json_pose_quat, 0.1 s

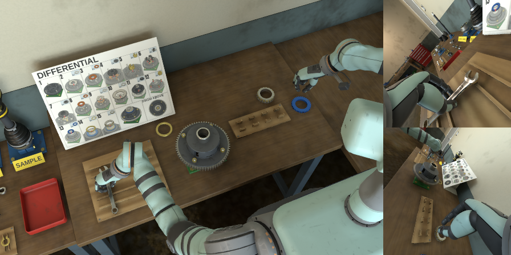R 473 -229 203, 0 0 -100, 58 82 0, 0, tips 12 30 105, 13 48 106, 5 37 63. L 466 461 29, 0 7 -100, 0 -100 -7, 10, tips 13 -27 104, 18 -49 105, 4 -50 105. Base. Camera -87 366 1180, 49 -18 -85, -37 -93 -1
{"right": {"position": [0.473, -0.229, 0.203], "rotation": [0.001, 0.303, 0.953, 0.001], "gripper": 0.000, "thumb": [0.012, 0.030, 0.105], "index": [0.013, 0.048, 0.106], "middle": [0.005, 0.037, 0.063]}, "left": {"position": [0.466, 0.461, 0.029], "rotation": [0.033, -0.999, -0.001, 0.000], "gripper": 0.010, "thumb": [0.013, -0.027, 0.104], "index": [0.018, -0.049, 0.105], "middle": [0.004, -0.050, 0.105]}, "base": [0.000, 0.000, 0.000]}

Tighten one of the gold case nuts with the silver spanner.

{"right": {"position": [0.473, -0.230, 0.203], "thumb": [0.013, 0.031, 0.104], "index": [0.013, 0.048, 0.105]}, "left": {"position": [0.466, 0.462, 0.040], "rotation": [0.033, -0.999, -0.001, 0.001], "gripper": 0.000, "thumb": [0.013, -0.034, 0.103], "index": [0.018, -0.044, 0.103], "middle": [0.004, -0.047, 0.104]}}
